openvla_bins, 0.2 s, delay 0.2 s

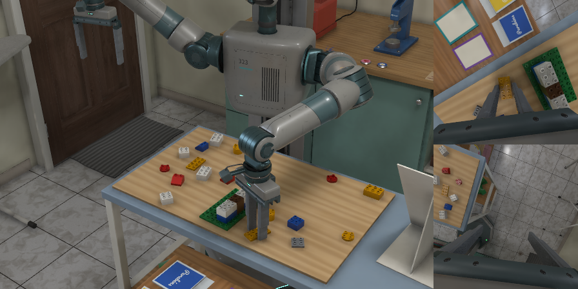R -369 -280 1910, 3 85 52, -91 -18 36, 128. L 104 220 1534, 3 86 52, -53 -42 74, 36. Base. Camera 1009, -3 -85 -52

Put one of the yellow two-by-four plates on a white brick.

128 128 128 128 128 128 255 128 128 128 128 128 128 66 128 128 128
